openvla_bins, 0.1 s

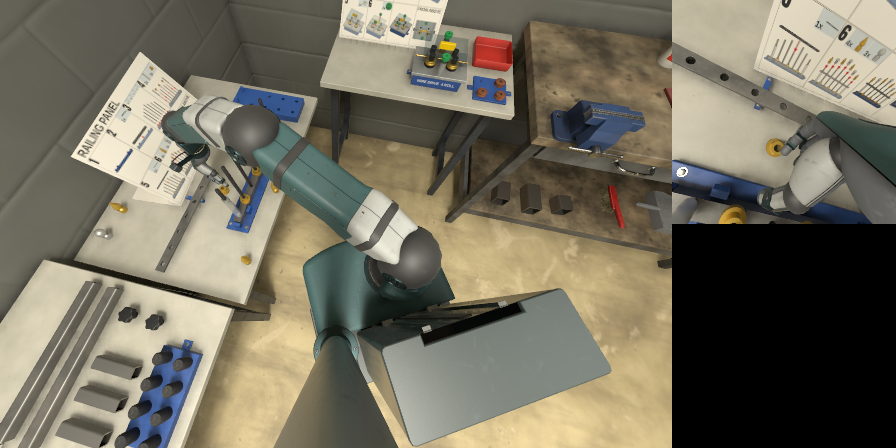R -394 -142 839, 46 59 67, -70 -23 68, 33, tips 15 14 124, 16 80 125, 6 44 74. Base. Camera 814, 0 -36 -93

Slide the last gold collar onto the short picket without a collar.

128 128 128 128 128 128 88 128 128 128 128 128 128 128 128 128 128 128 128
